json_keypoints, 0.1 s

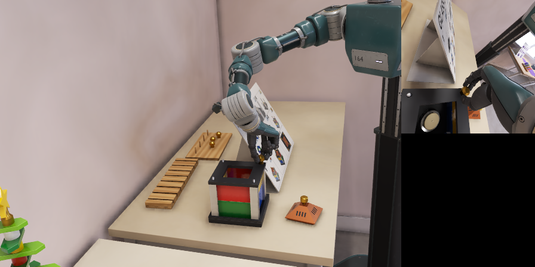R 497 -49 162, 0 1 -100, -98 -21 0, 18, tips 15 29 124, 24 63 126, 6 61 125, -10 40 65, -21 39 59. Base. Camera 1222 891 714, -45 -81 -36, -85 51 -9
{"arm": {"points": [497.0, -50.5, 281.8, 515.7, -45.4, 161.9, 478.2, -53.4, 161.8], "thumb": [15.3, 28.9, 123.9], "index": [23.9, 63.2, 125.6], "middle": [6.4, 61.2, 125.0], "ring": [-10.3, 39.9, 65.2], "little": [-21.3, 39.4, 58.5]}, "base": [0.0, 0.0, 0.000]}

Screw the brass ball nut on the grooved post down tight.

{"arm": {"points": [497.8, -50.9, 281.3, 508.2, -49.2, 161.3, 486.8, -51.3, 161.3], "thumb": [17.3, 49.0, 116.9], "index": [22.0, 50.3, 121.5], "middle": [5.4, 50.4, 120.0], "ring": [-10.3, 39.9, 62.9], "little": [-20.7, 39.4, 56.1]}, "base": [0.2, 0.1, 0.000]}
